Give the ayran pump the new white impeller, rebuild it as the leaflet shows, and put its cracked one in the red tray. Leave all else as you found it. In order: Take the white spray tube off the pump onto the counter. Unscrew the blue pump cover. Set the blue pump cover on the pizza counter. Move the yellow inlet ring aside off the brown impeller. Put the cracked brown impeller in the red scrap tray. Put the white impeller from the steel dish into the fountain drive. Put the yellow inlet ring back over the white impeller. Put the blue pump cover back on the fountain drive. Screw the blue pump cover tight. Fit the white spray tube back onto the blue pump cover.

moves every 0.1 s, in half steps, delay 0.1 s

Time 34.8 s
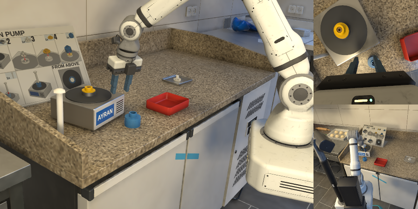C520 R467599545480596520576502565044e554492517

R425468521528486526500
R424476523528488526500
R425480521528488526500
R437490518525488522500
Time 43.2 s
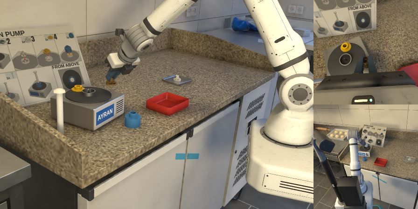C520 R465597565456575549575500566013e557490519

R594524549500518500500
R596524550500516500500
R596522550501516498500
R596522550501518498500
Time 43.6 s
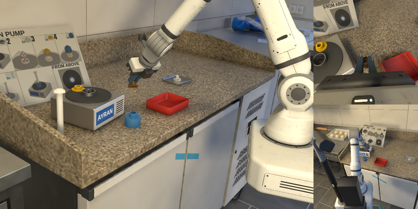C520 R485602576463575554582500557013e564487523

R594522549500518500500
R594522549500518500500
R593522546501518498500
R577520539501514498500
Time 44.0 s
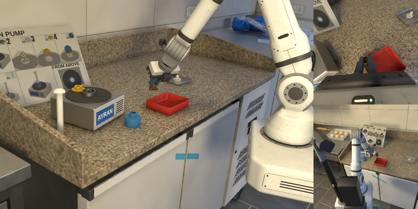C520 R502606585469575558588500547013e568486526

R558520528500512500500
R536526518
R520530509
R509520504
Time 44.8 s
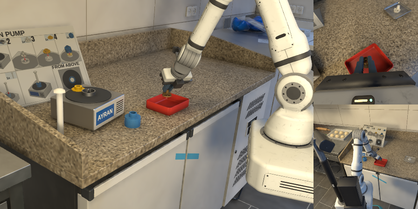C520 R514613591473575560592500540013e568487532

hold
R500522500
R500544500
R500552500
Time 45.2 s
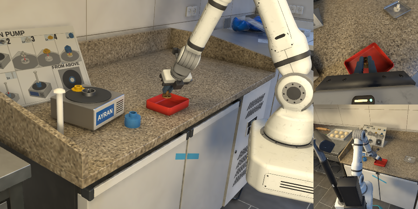C520 R514615591474575560592500540013e567488532

R500544500
R500532500
R500522500
R500512500
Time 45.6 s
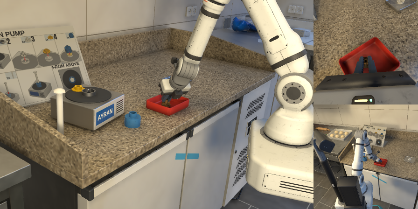C520 R513625591474575560592500540013e559494537

hold
hold
R500502500500500500518
hold
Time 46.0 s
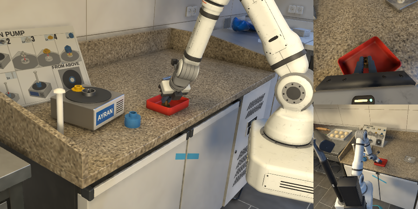C520 R513625591473575560592500540013e558494537

hold
hold
hold
hold
hold
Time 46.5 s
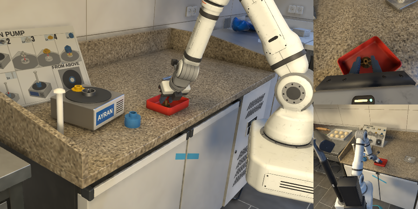C520 R513625591474575560592500540031e558495538

hold
R500472500
R500446500
R502438505
R504450515500500500515
R505466533500504500500
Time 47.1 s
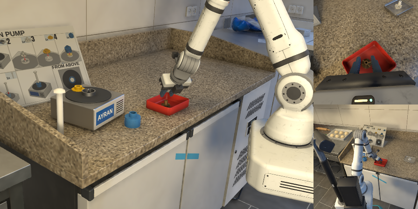C520 R514615591473575560592500540031e567488533

R508480550500508500500
R509492572500510500500
R514500592501512498500
R517502604501514498500
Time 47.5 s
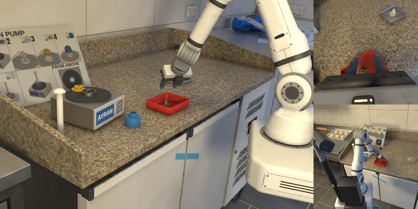C520 R515612604477575562594500535046e568489539

R516502606502514501500
R516502606502514501500
R516502606502514501500
R516502606502514501500
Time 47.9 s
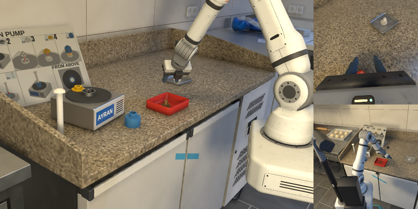C520 R519612626483575564597500525046e568495550

R516502606502514501500
R518502607502514501500
R516500606503514499500
R516500606501514498500
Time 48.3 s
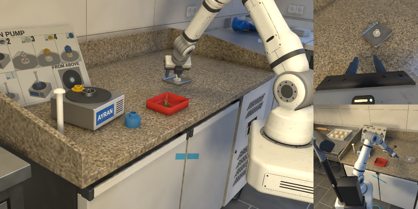C520 R522613648490575566599500515046e567502561

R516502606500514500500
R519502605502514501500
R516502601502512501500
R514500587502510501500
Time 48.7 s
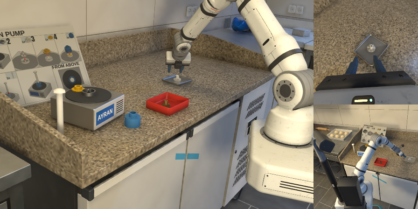C520 R525613668496574567600500506046e567510570

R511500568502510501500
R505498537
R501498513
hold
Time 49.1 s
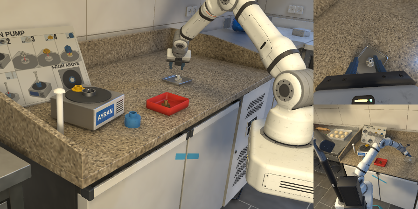C520 R527614682500574567600500500046e567518577

hold
R525512507501500498486
R546526514
R550532516500500500500
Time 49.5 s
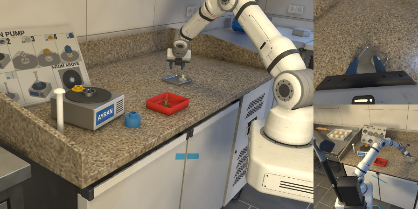C520 R531615683501574568600499500039e569518579

R534530511
R517532506
R508534501
R502522501
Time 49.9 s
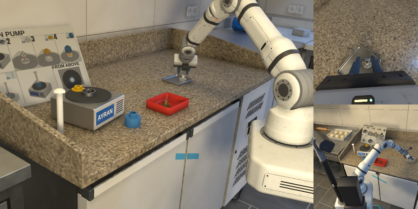C520 R537622686500574568600500500032e570521582

R500506500
hold
hold
R500500500500500500468
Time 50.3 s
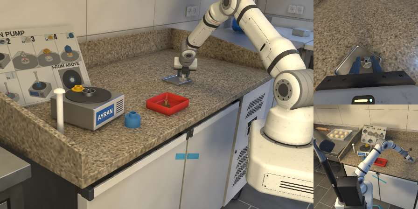C520 R537624686500574568600500500032e570522582

hold
hold
hold
hold
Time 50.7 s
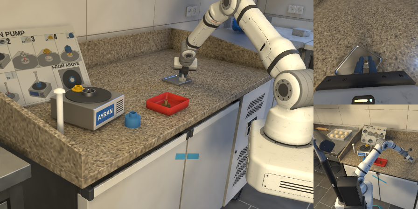C520 R537624686500574568600500500014e570522582

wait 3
R499476497
R496452494
R489444484500498500500
R482458472500494500500
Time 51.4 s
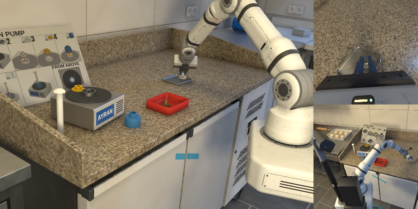C520 R537618685500574568600500500013e571517579

R466472454500490500500
R452480437500488500500
R441484421500486500500
R434484411498484499500
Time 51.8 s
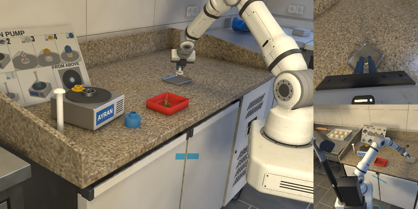C520 R529612674495573568600500507013e569510571

R433484409498482499500
R433484409499482502500
R433486409499482502500
R433484409500482500500
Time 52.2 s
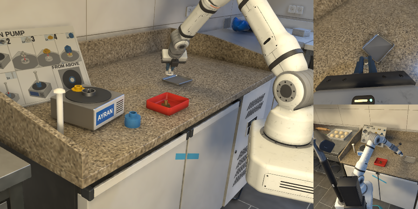C520 R515609655486574566598500520013e565503560

R433486409500482500500
R433486409500484500500
R435486410498484499500
R433484409498482499500
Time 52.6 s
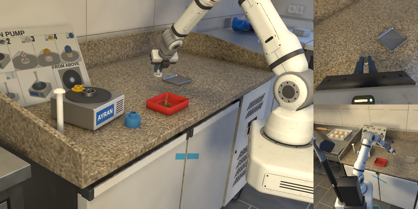C520 R501606636479573564595500532013e562498550

R433484409499482502500
R433484409499482502500
R435486410500482500500
R433484409500482500500
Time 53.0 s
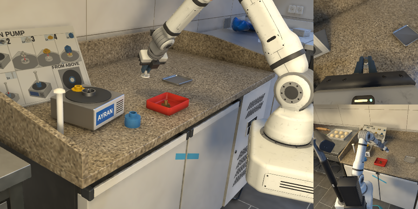C520 R487603616470574561590500544013e559495540

R433484409500482500500
R433484409500482500500
R433484409500482500500
R433484409498484499500
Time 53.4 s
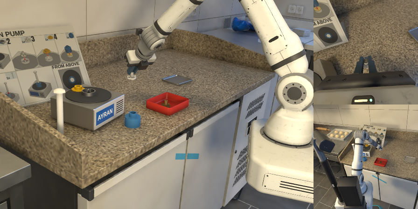C520 R474600599464574557584500554013e557494534

R433484409497484501500
R433484409499482502500
R433484409500482500500
R434484407500482500500
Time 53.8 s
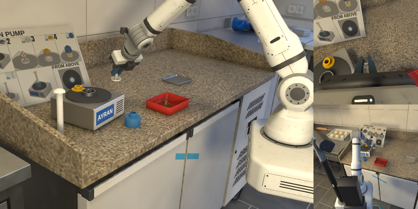C520 R459596578456574552576500565013e552494524

R436484408500482500500
R438486413500482500500
R449490429500486500500
R461498445499490502500
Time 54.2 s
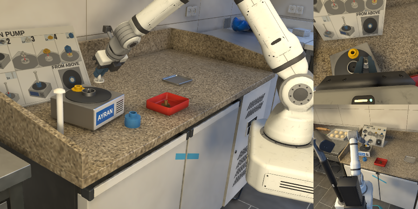C520 R445593559451574546568499574013e548496517

R477510468499494502500
R487520481500496500500
R494518493
hold
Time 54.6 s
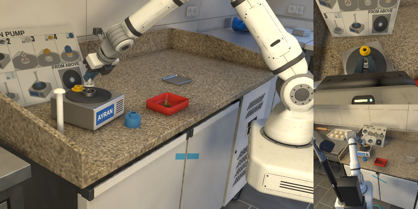C520 R441595553449574544565500576013e546498516

hold
hold
hold
R500506500
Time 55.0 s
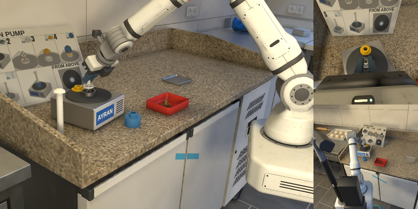C520 R441596552449574544565500576013e545498516

R500514500
R500520500
R500522500
R500526500
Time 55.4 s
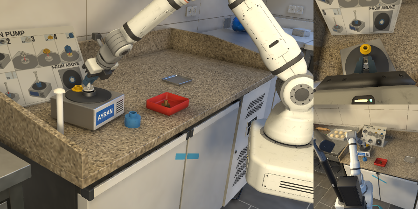C520 R441599552449574544565500576013e544500516

R500526500
R500516500
hold
hold
